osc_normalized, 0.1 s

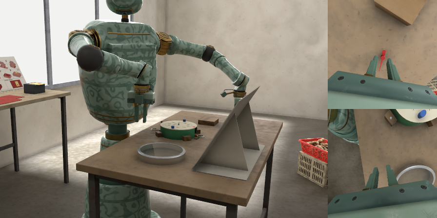R 298 -104 107, -1 -1 -100, 83 56 -1, 23. L 409 486 37, -1 -1 -100, -56 83 0, 26. Base. Camera 1374 -1062 458, -68 70 -21, 71 70 2

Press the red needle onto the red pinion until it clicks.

[0.000, 0.000, 0.000, 0.000, 0.000, 0.000, 0.59, -0.003, 0.003, -0.042, 0.000, 0.000, 0.000, 0.53, 0.000, 0.000, 0.000]
